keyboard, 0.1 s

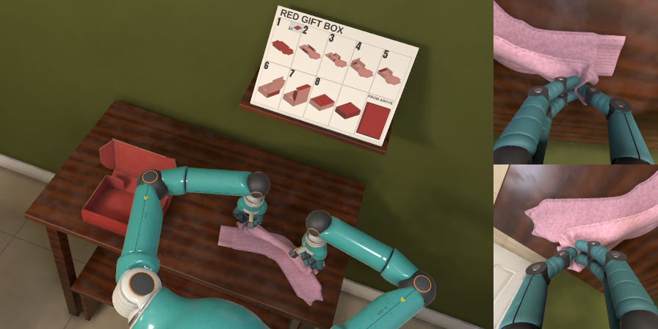R 380 1377 845, 14 99 7, -48 1 88, 0, tips 0 -6 146, 12 7 147, -12 6 146. L 183 1378 985, 1 99 17, -99 -1 12, 0, tips 0 10 145, 12 -2 145, -12 -1 146. Base. Camera 1455, 10 74 66, 99 -13 0

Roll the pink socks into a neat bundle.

R> a2 f5 s3 j1 L> a2 f6 s3 k1
